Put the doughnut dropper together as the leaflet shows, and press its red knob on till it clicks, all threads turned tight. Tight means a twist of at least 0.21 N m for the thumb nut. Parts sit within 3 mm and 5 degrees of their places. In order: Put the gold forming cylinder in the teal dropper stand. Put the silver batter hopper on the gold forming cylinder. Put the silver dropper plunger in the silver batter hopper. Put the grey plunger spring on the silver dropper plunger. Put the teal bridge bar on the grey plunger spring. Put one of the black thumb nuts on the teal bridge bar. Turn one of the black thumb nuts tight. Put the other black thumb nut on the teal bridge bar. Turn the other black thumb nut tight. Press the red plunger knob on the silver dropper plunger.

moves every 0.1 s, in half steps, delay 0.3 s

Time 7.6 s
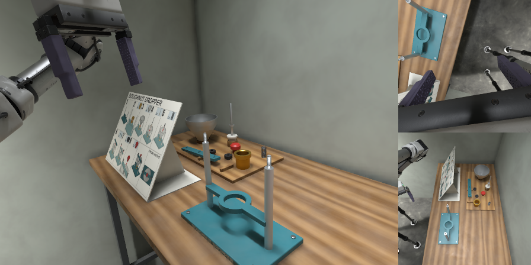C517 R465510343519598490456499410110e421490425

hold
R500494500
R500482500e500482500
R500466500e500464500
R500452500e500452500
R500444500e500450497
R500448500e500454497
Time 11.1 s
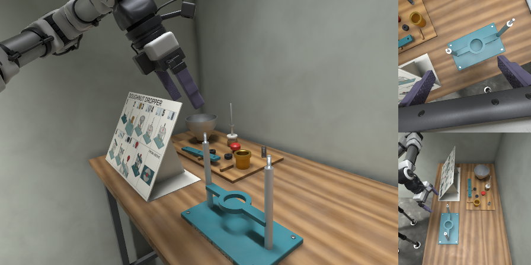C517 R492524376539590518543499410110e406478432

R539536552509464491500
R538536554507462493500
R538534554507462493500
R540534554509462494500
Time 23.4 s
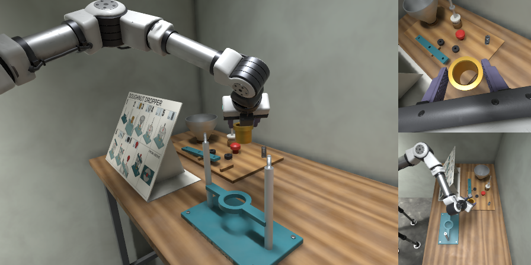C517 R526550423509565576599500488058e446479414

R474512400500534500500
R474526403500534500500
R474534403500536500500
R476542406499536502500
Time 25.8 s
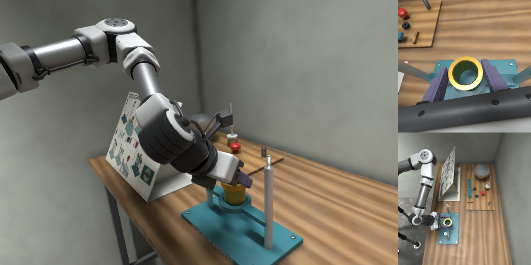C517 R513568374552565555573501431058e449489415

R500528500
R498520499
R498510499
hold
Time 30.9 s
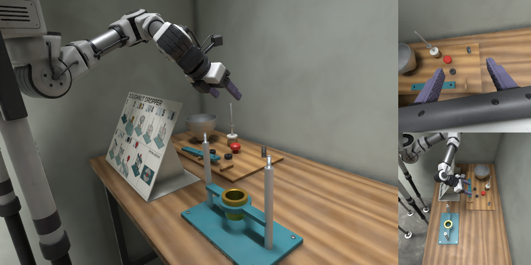C517 R517532434556565551567501426074e448473484

hold
hold
hold
R493500519500492500500
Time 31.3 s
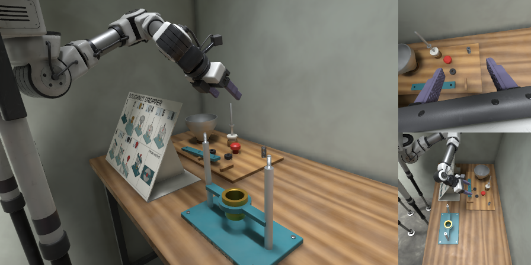C517 R517532433556565551567501426074e448473483

R486498543500482500500
R477492565500472500500
R473488580500466500500
R469492591499462502500
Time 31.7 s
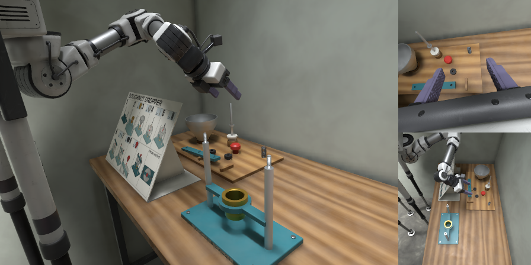C517 R517532434555565553568501427074e447473484

R468498595499462502500
R466512594500462500500
R466526591500462500500
R462536587500462500500
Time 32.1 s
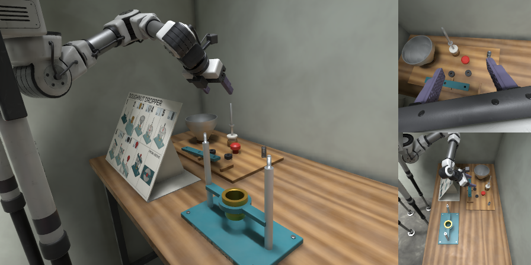C517 R511530450541566563583501445074e440473489

R461538584500462500500
R459540583500462500500
R458540582500462500500
R454538580498462499500
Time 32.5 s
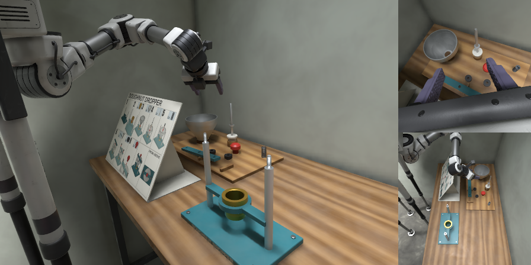C517 R504535470522566572595501470074e433475494

R454536580498462499500e469502512
R453538577499462502500e476488504
R455538575499462502500e480500506
R457542572500462500500
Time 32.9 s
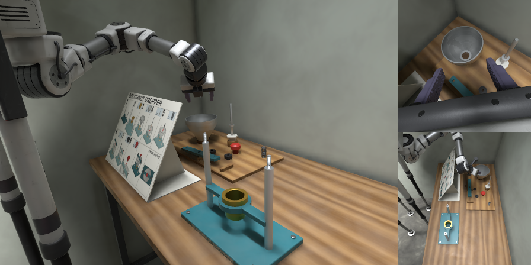C517 R495543488502566575600500497074e426480499

R461546565500462500500
R470544545500470500500e500516504
R482538526500478500500e508500498
R491522511500488500500e509496496
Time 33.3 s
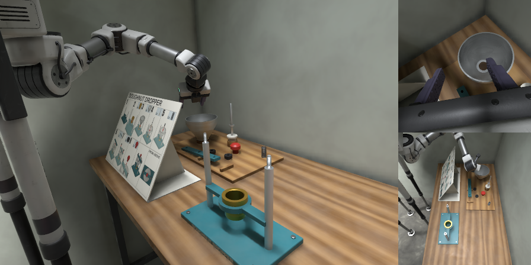C517 R486551504481567572597500525074e421481501

R498508503e504496498
hold
hold
hold
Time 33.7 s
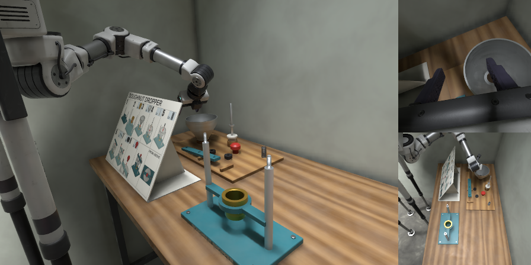C517 R481559511469567568591500541074e422483501

hold
R497514501500500500460
R492530502500500500460
R491542504500500500460
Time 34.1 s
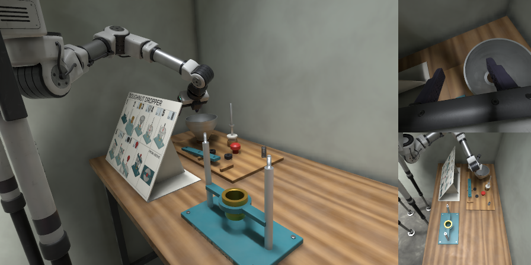C517 R481559511469567568591500541074e422483501

R491546506
R494544506498500499468
R496536507
R498522503
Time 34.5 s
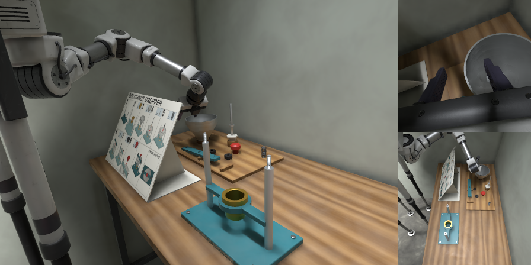C517 R480565512469567567591500542058e422486502

hold
hold
hold
hold
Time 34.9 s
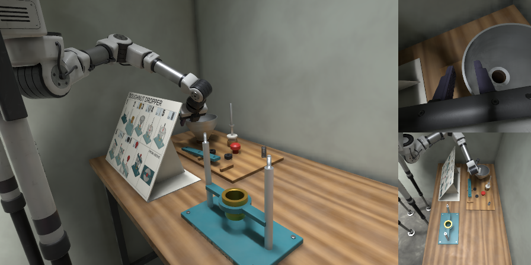C517 R479572513469568567591500542033e423490502

hold
R500500500500500500467
hold
hold
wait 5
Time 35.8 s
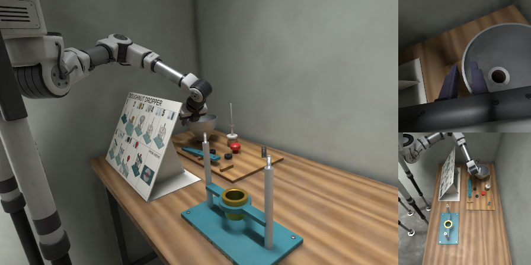C517 R479572513469568567591500541014e423490502

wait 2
R499486502
R499474502
R500464500
R500460496
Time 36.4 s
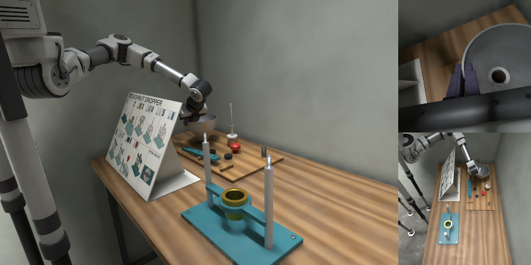C517 R479572512469568567591501541004e423490502

R507438485503500499500
R509418473503502499500
R515410455501510498500
R517414440501516498500
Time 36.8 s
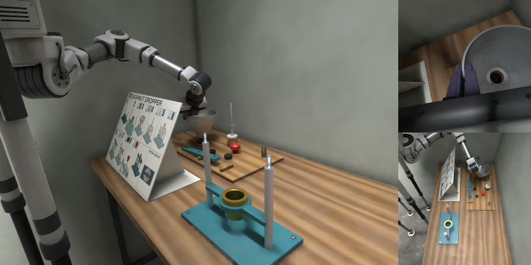C517 R479564512469568567591501542004e421486502

R522422429500522500500
R525432419500526500500
R525442412500526500500
R525452408501526498500
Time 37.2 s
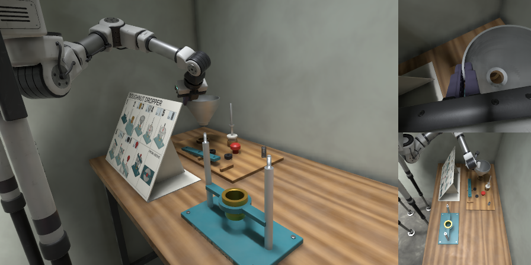C517 R482546502475567570594500534004e421476499

R527462402500528500500
R526468399500528500500
R525474396500528500500
R525478396501526498500
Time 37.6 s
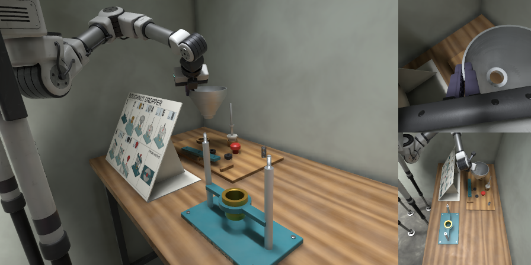C517 R487535483489567573599500515004e425468494

R525484393498526499500
R525488393498528499500
R525492393500528500500
R523492392500528500500
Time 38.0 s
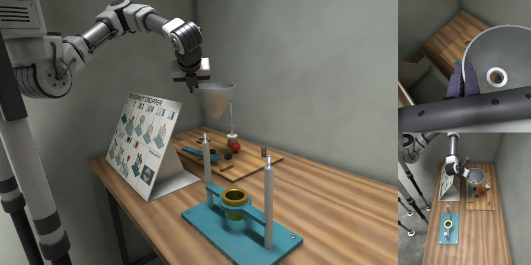C517 R493530461504567574600501494004e435464487

R521496391498528499500
R521500391498528499500
R521504391498526499500
R520508390500526500500
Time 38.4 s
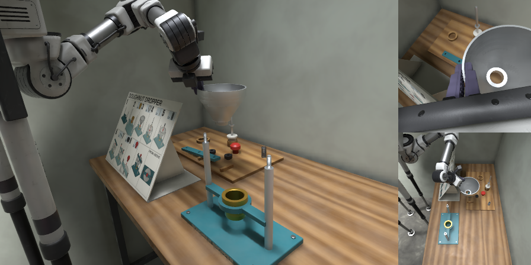C517 R497528438518568571597501474004e449463477

R517512391500526500500
R514518392498524499500e555520428
R507526395498518499500e555528424
R502538401
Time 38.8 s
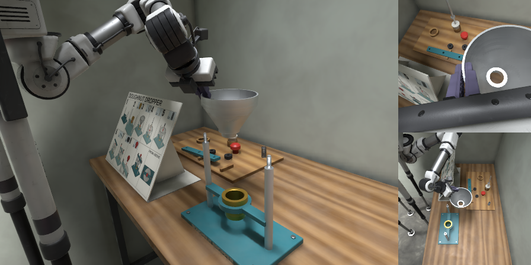C517 R501529415532568566590502456004e461464463

R493552411498504499500
R485562428
R482560452e523524442
R484552472e511502455
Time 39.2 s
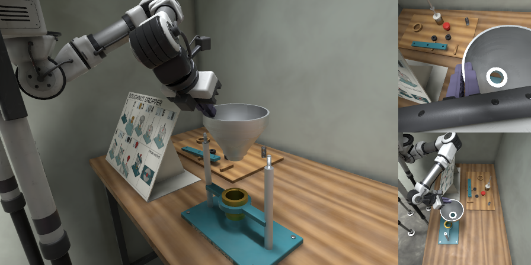C517 R503536393538568563585501447004e473469445

R491530488e503494476
Re500496493
hold
hold
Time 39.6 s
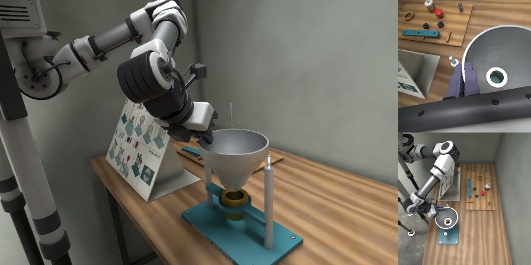C517 R499548384539568562584501446004e479474432

R501498498497500493500
R501500498495500490500
R500504500495500492500
R500506500
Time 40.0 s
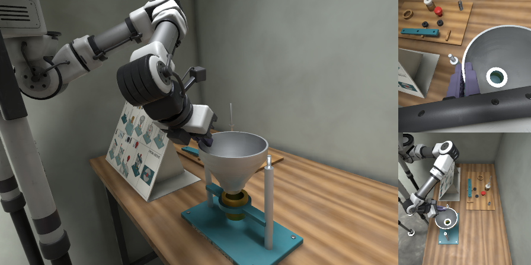C517 R499548384539568562584501446004e479474431

R500510500
R499512497
R499512497
R500510500
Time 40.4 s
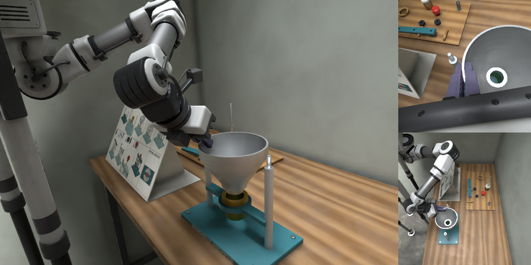C517 R499550384542568560584496446004e478474432

R500512500
R500512500
R500512500
R500512500
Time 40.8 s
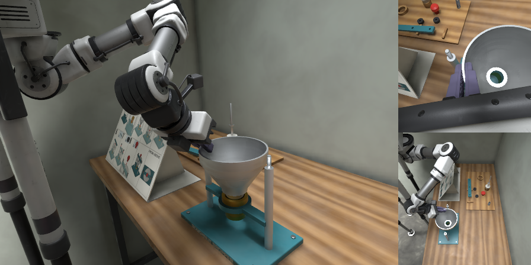C517 R499552384542568560584496446004e479476431

hold
R500502500
hold
hold
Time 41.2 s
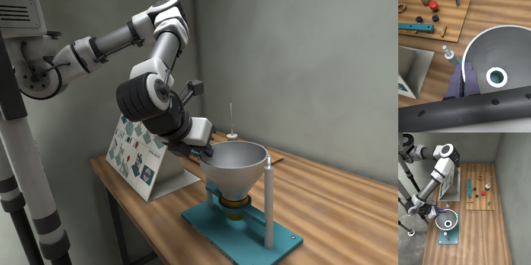C517 R499555384542568560584496446004e480477431

R500500500500500500528
hold
hold
hold
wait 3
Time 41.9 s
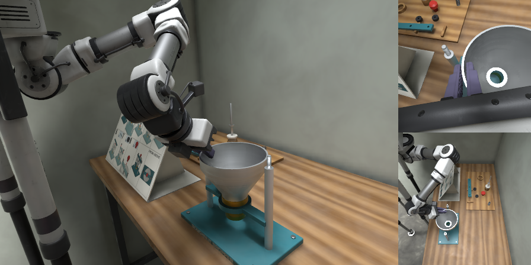C517 R499555384541568560584496446016e480478431

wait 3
R500476500
R501452503
R502436508
R506434520500502500500
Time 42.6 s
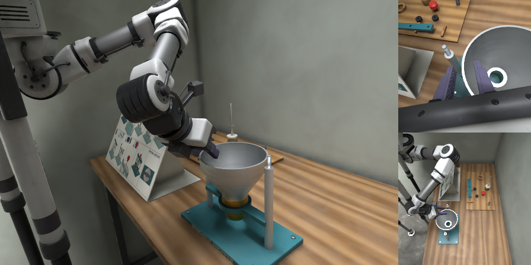C517 R499555384542568560584496446032e480478431

R515440544500504500500
R522452567502506501500
R527468587502506501500
R528480596500506500500e458506605
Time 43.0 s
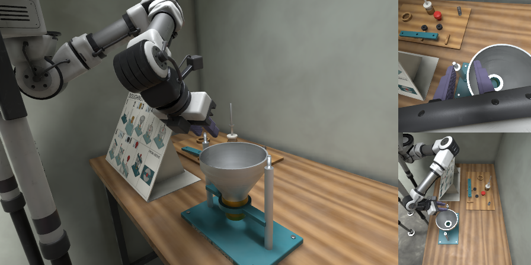C517 R500542387542568559584496445032e476470435

R529488604500506500500e453518612
R527492605502506501500
R526490604502508501500e439510594
R522490602502508501500e436524594
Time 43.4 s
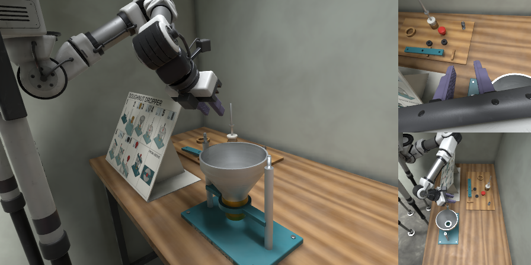C517 R506536405544569558581497441032e468465453

R520490606503506499500e429518586
R519488607503506499500e422508575
R516488605503506499500e424530576
R514490604504506498500e423532570
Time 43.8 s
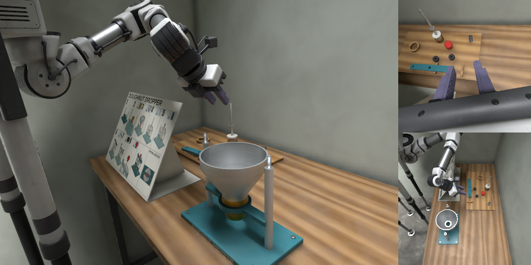C517 R511534427547569556578498437032e455469474

R515496607504506498500e420526559
R515498607504506498500e422540556
R513506606503506499500e425546551
R514514604
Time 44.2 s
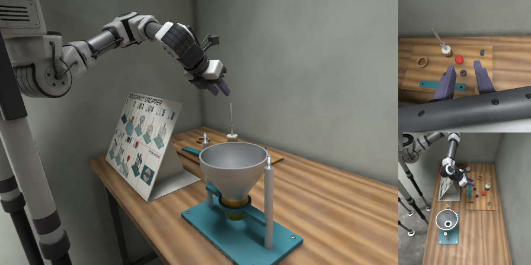C517 R515532449550567555575499434032e439474490

R515522603501502498500
R516530598
R518540595
R518546586
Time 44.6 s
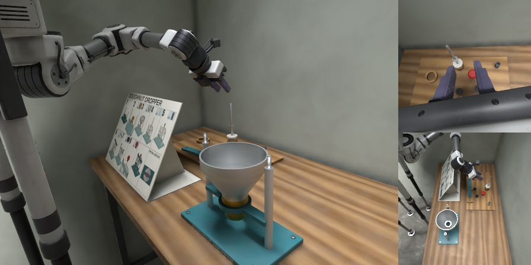C517 R518533472552566554572500431032e424481500

R517546564
R516538543
R512522519
R504508505
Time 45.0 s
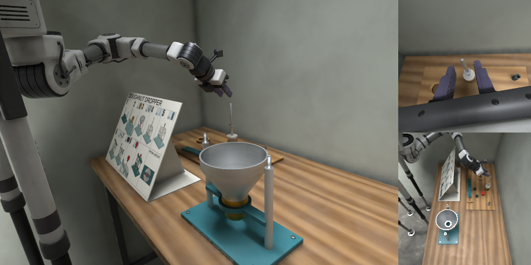C517 R522542491552566554572500431032e415488504

hold
R500500500
R502502501
R503514502
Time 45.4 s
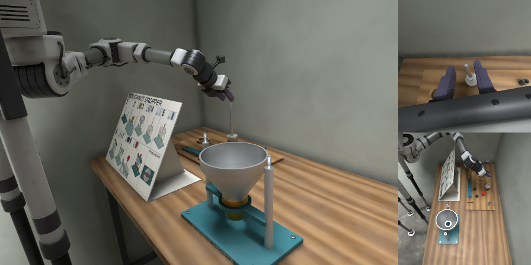C517 R524546495552566554572500431032e415491505

R506526506
R512536512
R514538515e509518501
R514534515e510512499
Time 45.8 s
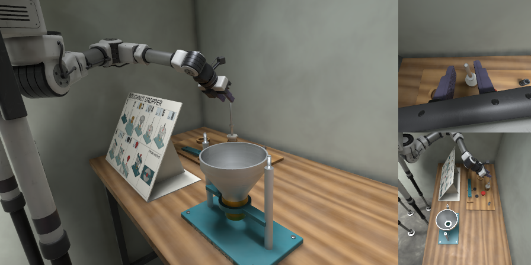C517 R524548495552566554572500431032e415492505

R512528514e510514499
R509516508
hold
hold
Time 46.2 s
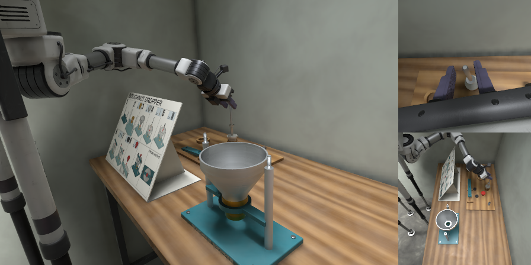C517 R527555498552566554572500431032e417496505

hold
R500500500500500500468
hold
hold
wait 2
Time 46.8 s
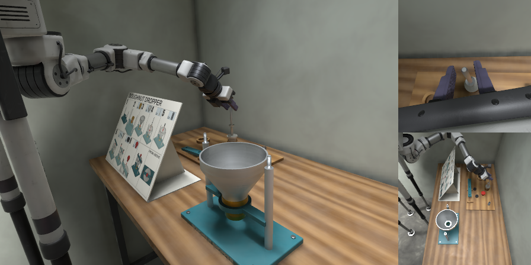C517 R528556499552566554572500431032e418497505

hold
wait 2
R500484500
R500466500
R499452502
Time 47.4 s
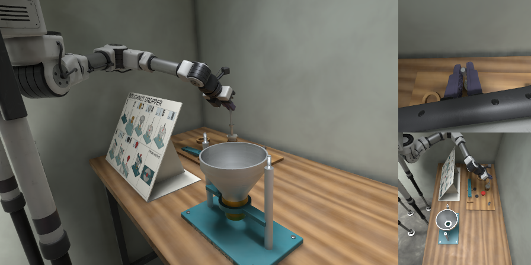C517 R528556499552566554572500431009e418497505

R499444497500502500500
R500434481500506500500
R499422462500512500500e491452492
R498416445500516500500e489448491
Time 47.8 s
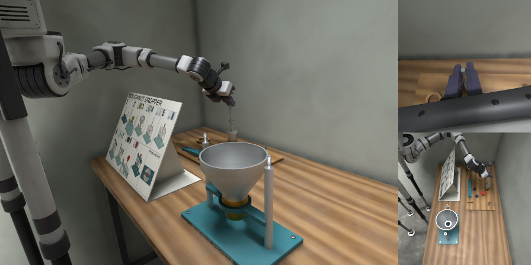C517 R528551499552566554572500431009e417494505

R497414431500522500500e487450490
R496420421501524498500
R495424415501526498500
R494430410500526500500
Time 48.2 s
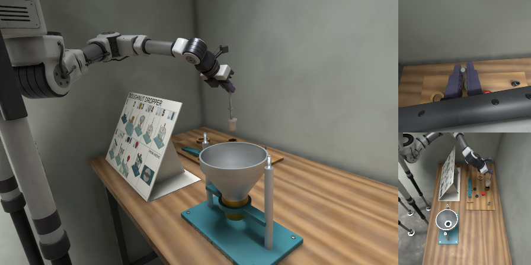C517 R528535492556566550567500425009e415485504

R494434405500526500500e512498496
R495440404500526500500e523508497
R494448401500524500500
R492452397501524498500
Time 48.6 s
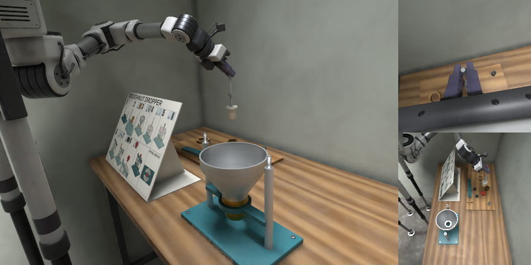C517 R526519474564566539552500415009e413477501

R491458392501526498500
R491466392500526500500e543500486
R490474389499526502500e557518487
R490480389498526499500e558512481
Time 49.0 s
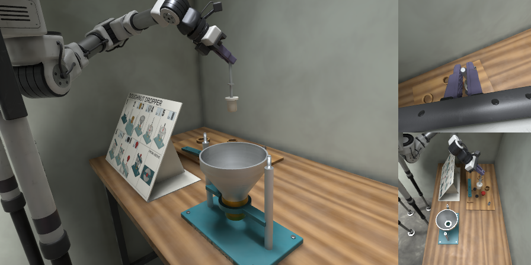C517 R525508453570566527536500407009e418475500

R488484388498524499500
R488490385500524500500
R488496385500526500500
R488502385500526500500e559494463
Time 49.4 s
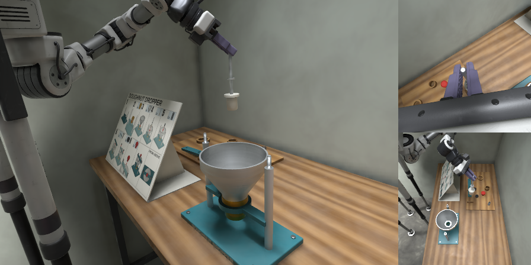C517 R522502429574566513518500402009e429476496

R487510387500526500500e575522461
R486524388500526500500e579534459
R487538394500524500500
R488558408498518499500
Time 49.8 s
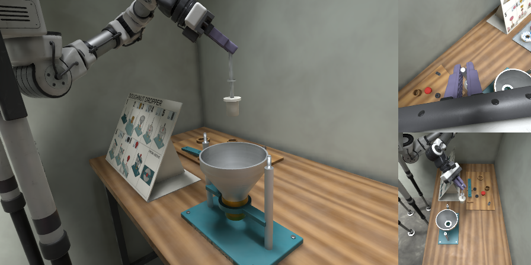C517 R519501405575566500500500400009e440473489

R487574425500512500500
R489588444500506500500
R491592457
R494580468
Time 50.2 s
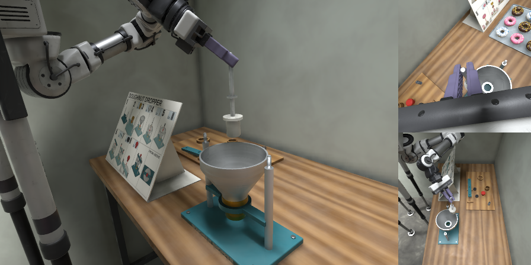C517 R516509383574566487483500401009e455478480

R494558475
R497532486
hold
hold
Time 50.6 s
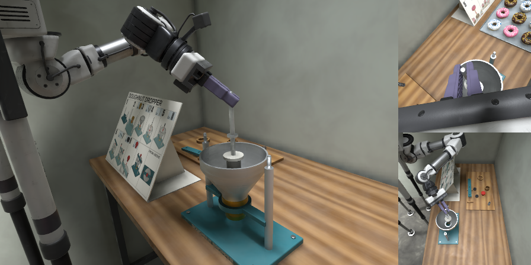C517 R514527373574566485481500402009e464484472

R500498500
hold
hold
R500508500
R500518500
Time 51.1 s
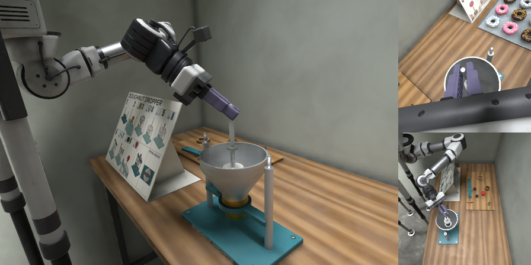C517 R514531372574566485481500402009e466486471

R500520500
R500516500
R498514499
R498516499
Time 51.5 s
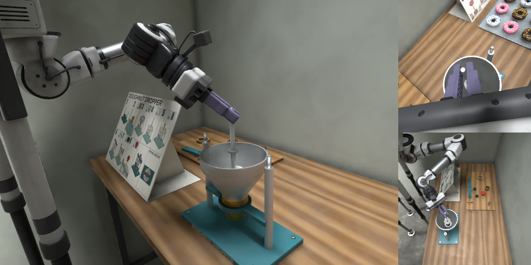C517 R514534372574566485481500402009e466487471

R498524499
R498530499
R498534499
R500530500
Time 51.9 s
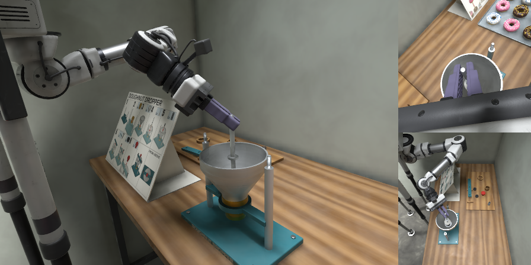C517 R514537372574566485481500402009e467489470

R500524500
R500518500
hold
hold
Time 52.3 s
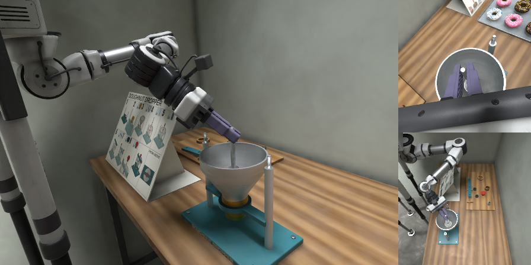C517 R514544371574566485481500402009e468493470

R500504500501500503500
hold
hold
R500500500500500500500
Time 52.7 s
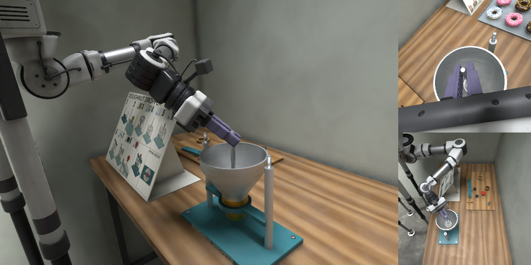C517 R514545371574566485480500402009e468494470

hold
hold
hold
R500500500500500500531
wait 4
